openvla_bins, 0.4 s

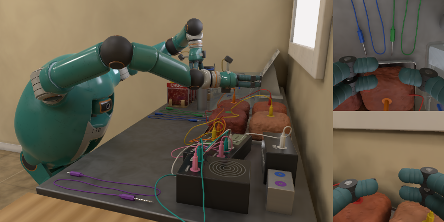R 328 -110 983, 99 0 11, 10 22 -97, 22, tips 0 -20 129, 12 19 131, -12 19 131. L 139 -124 1199, 10 98 15, 49 -18 85, 22, tips 0 20 130, 12 -19 131, -12 -20 131. Base. Camera 346, -1 -97 -26

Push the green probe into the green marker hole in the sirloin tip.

128 128 128 128 128 128 45 128 128 128 128 128 128 128 128 128 128 201 148 133 124 137 44 128 128 128 128 128 128 128 128 128 128 128 128
